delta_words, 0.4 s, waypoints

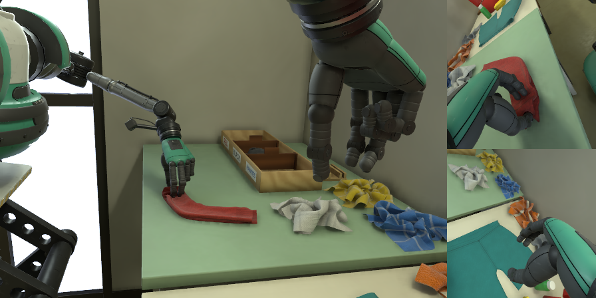R 121 98 339, -1 100 0, 78 0 63, 49, tips 15 15 125, 23 79 126, 6 79 126, -10 40 66, -22 39 59. L -120 361 899, 3 100 -6, -45 7 89, 32, tips 15 -25 123, 24 -73 125, 6 -73 125, -10 -40 65, -21 -39 58. Base. Camera 377, 1 26 97, 100 -4 0

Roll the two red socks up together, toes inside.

R right 0 tipaway 0t500500500m500500500r500500500l500499499 L right 2 down 2 near 4 tipaway 0 close 32t502473492i498516497m499515496r500500496l501499496 B500500500
